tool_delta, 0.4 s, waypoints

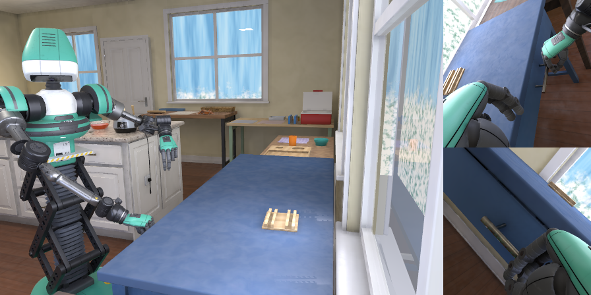R -290 606 1195, 34 94 4, 94 -34 6, 0, tips 16 39 124, 24 49 125, 5 41 120, -10 42 61, -22 40 55. L -265 378 1454, 0 100 0, -31 0 95, 48, tips 15 -15 124, 24 -78 125, 7 -78 126, -10 -40 66, -21 -39 59. Base. Camera 1329, -1 20 98, 100 3 0

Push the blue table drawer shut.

R498497502501500501500t499504499i499499499m501510505r500500500l500500500 L498498502500500500499t500500500i500500500m500499500r500500499l501500500 B500500500
